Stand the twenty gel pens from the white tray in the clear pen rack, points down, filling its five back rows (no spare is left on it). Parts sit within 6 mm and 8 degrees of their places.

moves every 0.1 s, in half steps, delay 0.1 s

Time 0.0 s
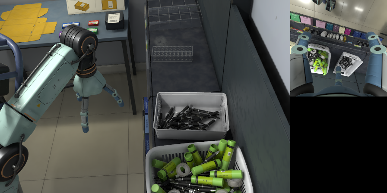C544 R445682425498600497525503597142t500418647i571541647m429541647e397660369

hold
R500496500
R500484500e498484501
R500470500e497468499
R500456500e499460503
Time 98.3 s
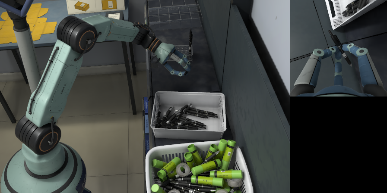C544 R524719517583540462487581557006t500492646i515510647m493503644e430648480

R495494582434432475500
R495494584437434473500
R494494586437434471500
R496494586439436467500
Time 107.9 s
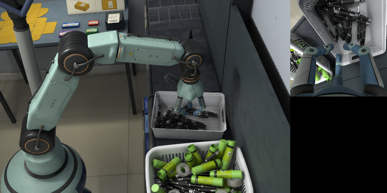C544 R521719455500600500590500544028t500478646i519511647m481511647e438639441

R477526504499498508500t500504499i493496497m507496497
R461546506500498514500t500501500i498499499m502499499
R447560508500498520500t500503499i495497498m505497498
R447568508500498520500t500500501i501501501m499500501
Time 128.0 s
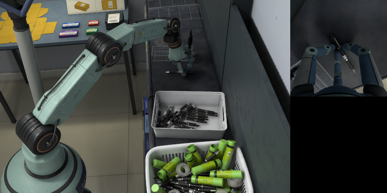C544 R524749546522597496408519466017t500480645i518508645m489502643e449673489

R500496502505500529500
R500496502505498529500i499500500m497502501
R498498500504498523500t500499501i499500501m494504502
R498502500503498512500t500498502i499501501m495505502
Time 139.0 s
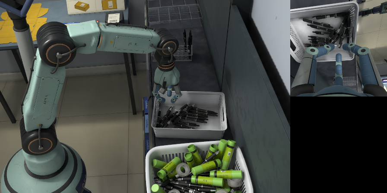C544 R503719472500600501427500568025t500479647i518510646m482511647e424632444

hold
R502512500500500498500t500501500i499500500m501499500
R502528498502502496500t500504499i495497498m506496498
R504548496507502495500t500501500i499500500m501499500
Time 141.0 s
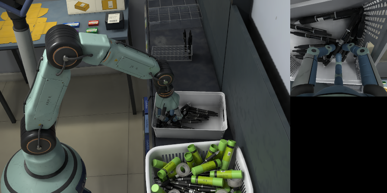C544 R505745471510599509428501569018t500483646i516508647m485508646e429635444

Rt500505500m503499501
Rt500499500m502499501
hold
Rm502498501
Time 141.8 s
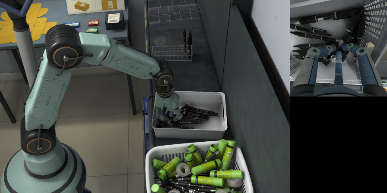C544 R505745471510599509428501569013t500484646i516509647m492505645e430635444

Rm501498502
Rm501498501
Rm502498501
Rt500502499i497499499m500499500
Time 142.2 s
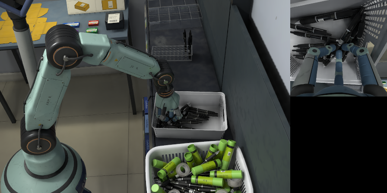C544 R505745471510599509428501569011t500483647i516508647m495504646e430635444

Rt500505498i492497497m504497498
Rt500506497i492496496m503497497
R500502500i493496497
R500494502t500505498i496497498m502495498
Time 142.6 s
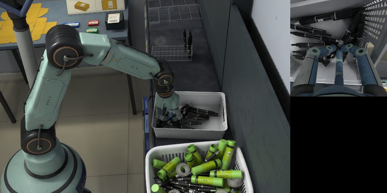C544 R505745471510599509428501569006t500485646i511506645m498505644e430635444

R502472502498500504500i497498499m502496498
R502448502495500508500
R502428502491500509500
R502418500489500511500t500503499i496499498m504497497
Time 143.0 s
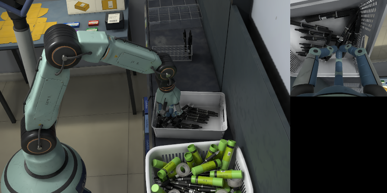C544 R505735471505600505428500569002t500488644i510505644m497502644e428634444

R500432500489502509500t500503499i495498497m505497497
R500454500491502507500t500500502i499501502m499500502
R500476500m499500503
Rt500501502
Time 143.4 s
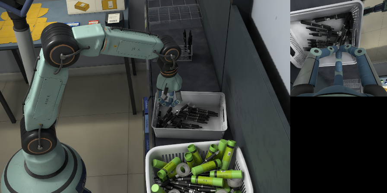C544 R504724471500600499429500570003t500488646i510505646m496503646e427634444

Rt500504501i497499501
Rt500505500i496498500
Rt500506500i495497500
Rt500506499i494497499
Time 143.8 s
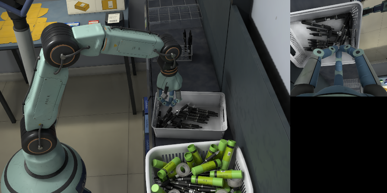C544 R505724471500600499429500570001t500491647i509505648m495503648e427634444

R500500500t500504498i496498497m504497497
R506498497t500501498i498499498m503498498
R517496492500498500500t500494499i504502499m496502499
R534494484500496500500t500488499i509506499m488506499
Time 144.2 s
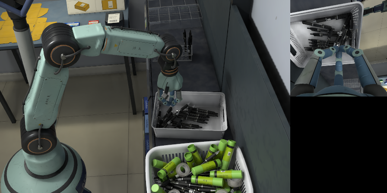C544 R506723470500600499428500570001t500491647i509505647m495504647e428634444

R553490476500494500500t500487500i510506500m486507500
R562488471500494500500t500491500m489506500
R562486467500492500500
R551488472500494500500
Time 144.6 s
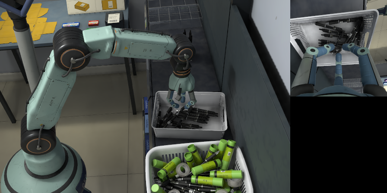C544 R518721464500600500425500566026t500478647i518510647m482510647e436639444

R534492480500496498500
R519496490
hold
R500500500500500500500
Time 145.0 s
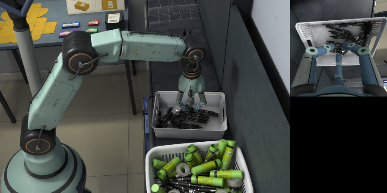C544 R523719461500600500423500564027t500478647i519511647m481511647e440641443

hold
Rt500499500i501501500m499500500
R500504500t500487500i511507500m489506500
R498510500502500496500t500477500i520512500m480511500
R494520497503500492500m482511500
R488528497505500491500
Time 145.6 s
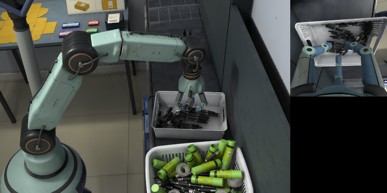C544 R523721461502600501423501564056t500462647i531518647m469517647e438640443

R486536496506500487500
R486540496506500485500
R486542496506500485500
R486542496506500485500
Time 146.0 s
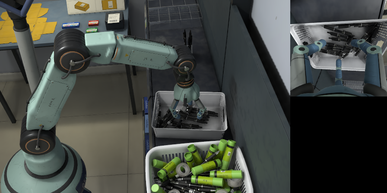C544 R521729460512599505424506565073t500455647i539523647m462523647e433637441

R486540496506500485500
R488538497503502488500
R492534497501502492500
R496530500500500496500
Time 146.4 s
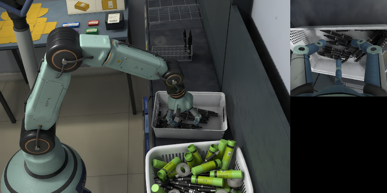C544 R518738460522597508425512566073t500455647i539523647m461523647e430635440

R498524500
R500520500
R500516500
R500512500
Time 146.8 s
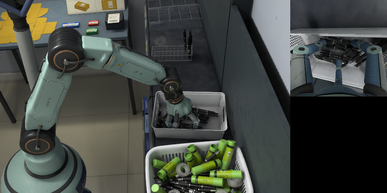C544 R518743460523597508425512566073t500455647i539523647m461523647e432636441

R500510500
hold
R502504502
R502502504
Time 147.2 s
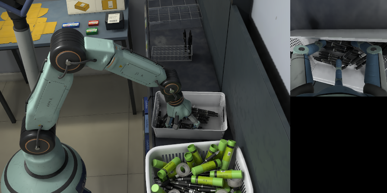C544 R518745460523597508425512566073t500455647i539523647m461523647e433636441

R505500511
R510498521
R511496523
R508492517
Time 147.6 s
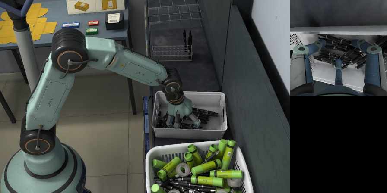C544 R520745463523597508425512565073t500455647i539523647m461523647e434637442

R503486508
R500484502
R500486500
hold
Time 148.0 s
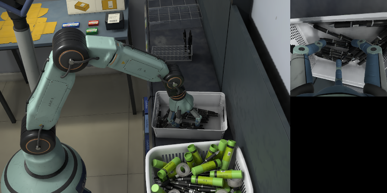C544 R520742464523597508425512566073t500455647i539523647m461523647e433637442

hold
Rt500501500i499499500m501499500
R500494500t500512500i489494500m510494500
R500486500
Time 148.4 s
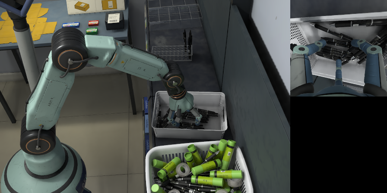C544 R520741464523597508425512566069t500457647i537522647m463522647e433637442

R500468500t500512500i489493500m511494500
R496452502500500502500t500513500i488493500m511494500
R477438509499502510500t500512500i490494500m511494500
R458432519496504518500t500504499i494497498m505497498
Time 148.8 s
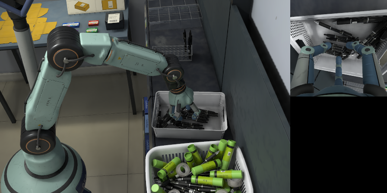C544 R518731465520598507425510566037t500474647i523513647m476514647e429634442

R439438525493504523500t500504499i496498499m504497499
R431452526491504525500t500503499i495497498m503498499
R441470522492504521500t500507498i492495497m507496498
R460482516492504517500t500499500i499499500m500499500
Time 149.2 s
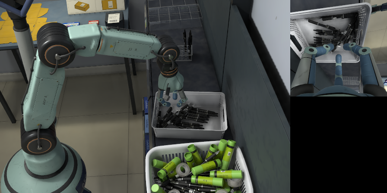C544 R505720470505600502426502568025t500479646i517510645m481511646e424632443

R481494508t500502500i497498499m504498499
R494500501500500504500t500498502i504502502m498501502
R498500500t500499501
R500500500
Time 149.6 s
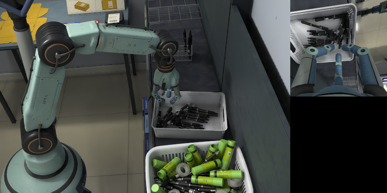C544 R502719471500600500427500568025t500479647i517510646m482510646e424632443

R502502500t500501500i501500500m501500500
R502514496508500505500t500505499i495497499m505497498
R501532492515498512500t500503500i498499500m502499500
R504556486528496519500t500502499i496498499m504498499
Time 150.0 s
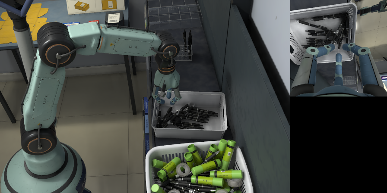C544 R502723471496600506426493567020t500482646i516509646m484509646e426633443

R506574485538496522500t500499501i501501501m499501501
R506578483536500516500
R506568487527502509500
R503552494514502502500
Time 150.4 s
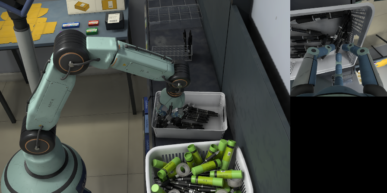C544 R503738468484594530428468562022t500481647i516509647m484510647e437639439

R500536500500500496500
R501524506487502487500
R505514511480504480500
R505508513479504475500
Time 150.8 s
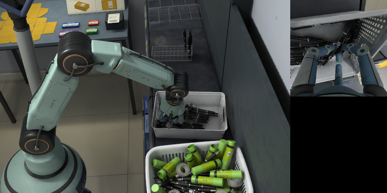C544 R504744469492597524427478565022t500481647i516510647m484510647e436638441

R505506511482504478500
R503506506489502487500
R504504504495500493500
Rm499499500
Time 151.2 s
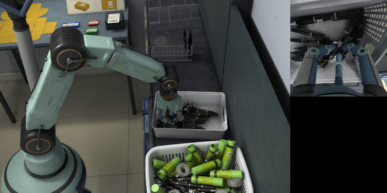C544 R505745470504599515426492567022t500481647i516510647m484510646e432636443

hold
hold
Rt500505500i496497500m503497500
hold
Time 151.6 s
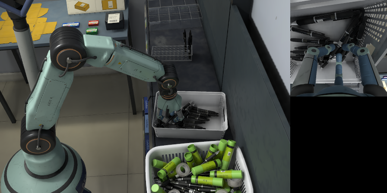C544 R505745471504599515426493567021t500481647i516509647m484510646e432636443

Rt500501500i495497500
Ri495497500m505496500
Rt500499499i495498500m504496500
Ri495497499m504497500
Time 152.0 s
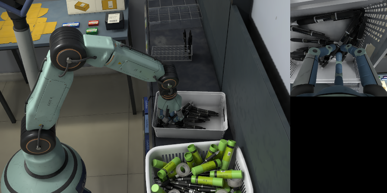C544 R505745471504599515426493567012t500482647i511506647m489507646e432636443

Ri495497499m504497500
Ri495497500m504498501
Rm503498501
Ri496498500m504498501
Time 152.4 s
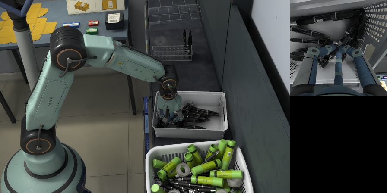C544 R505745471504599515426493567007t500481647i507504648m493504647e432636443

Rt500503499i496498497m502499498
R500504500t500506497i492495494m506497495
R500502500m506497495
R500494500t500506498i492495495m507497496
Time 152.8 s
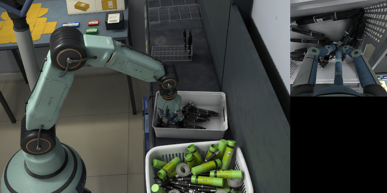C544 R505745471504599515426493567004t500483646i506503646m494503646e432636443

R500478500496500502500
R500456502492500501500
R502436504490500503500t500502499i492497496m507498497
R502422502485502504500t500503499i491497495m508498496
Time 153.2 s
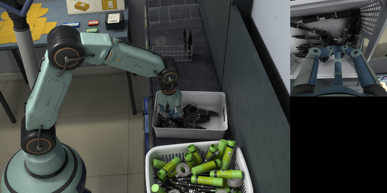C544 R505736471503599510426495567000t500487645i506501646m494501645e429635443

R502426500483502504500t500501502i498501501m503501501
R500444500488500503500
R500468500492500503500t500502502
R500486500t500504500
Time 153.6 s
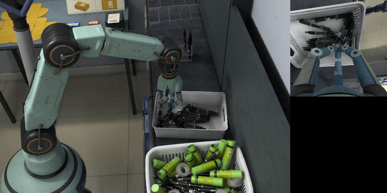C544 R505724470500600500427500568001t500488647i507502648m494502647e427634444

Rt500505500
Rt500506499
Rt500504499i496499498
R502500498500498500500t500502499i494497497m505498498
R517496494500488500500t500498499i499499498m501500498
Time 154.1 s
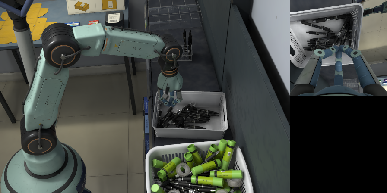C544 R505724470500600500427500568000t500492647i507504648m494504648e427634444

R534490488500478500500t500492499i506504498m493504499
R555486478500464500500t500488499i512507498m488507499
R568484471500454500500t500489500i511507499m488507500
R559486474500458500500
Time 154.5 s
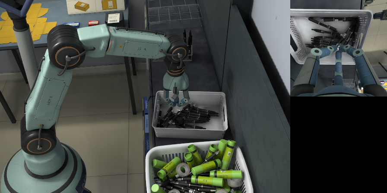C544 R514721467500600500414500552015t500483646i513507646m487507646e435638444

R542490481500470500500
R521494490500484498500
R506498497i501501500
R500500500
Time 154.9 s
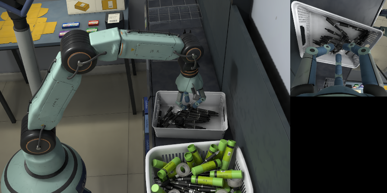C544 R522719463500600500406500534027t500478647i518510646m481511647e439640444

hold
R500500500500502500500
R500500500500512500500
R498500500500528500500
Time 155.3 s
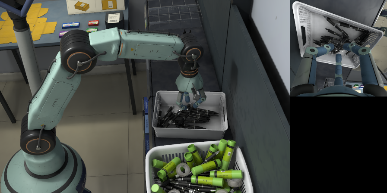C544 R522719463500600500407500538027t500478647i519511646m481511647e439640444

R496500500500552500500
R496500500500574500500
R494500499500594500500
R494500497500604500500
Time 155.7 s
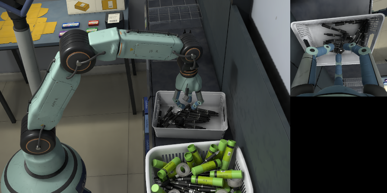C544 R521719463500600500439500579027t500478647i519511646m481511647e438640444

R494500497500612500500
R494500497500614500500
R492500499500614498500
R492500499500610498500
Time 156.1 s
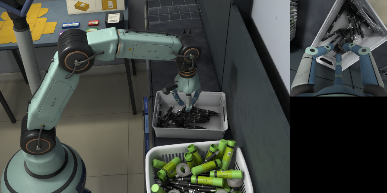C544 R519719463500600500518500598027t500478647i519511646m481511647e437639443

R494500497500612500500
R494500497502612500500
R494500497502614498500
R494500499500614498500
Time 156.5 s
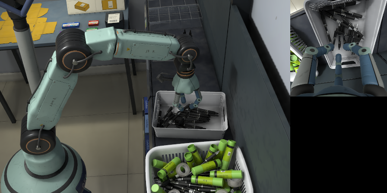C544 R518719462500600500585500552027t500478647i519511646m481511647e435638443

R492500499500614500500
R494500499500612500500
R494500497500612500500
R494500497500612498500
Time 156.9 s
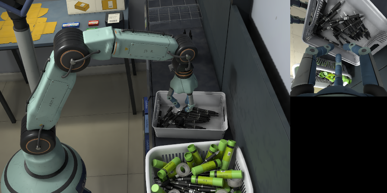C544 R516719462500600500596500471027t500478647i519511646m481511647e434638443

R492500497500612498500
R492500499502612498500
R494500499502612498500
R494500497500612500500
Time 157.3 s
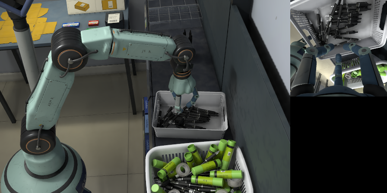C544 R515719462500600500542500409027t500478647i519511646m481511647e433637442

R494500497500600500500
R494500499500586500500
R496500500500562500500
R498500500500540500500
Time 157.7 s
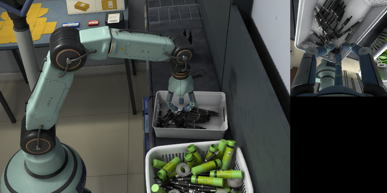C544 R514719461500600500479500402027t500478647i519511646m481511647e432636442

R500500500500518500500
hold
R500500500500500500500
hold
Rt500494500i505503500m495503500
R502506502500500496500t500482500i515509500m485509500
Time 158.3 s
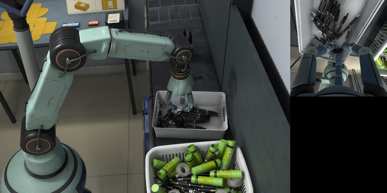C544 R514719461500600500471500404029t500477647i520511646m480511647e432636442

R506512505501502494500t500478500i519511500m481511500
R509520507501504490500
R513528510502504486500i509505500
R515534512502504482500
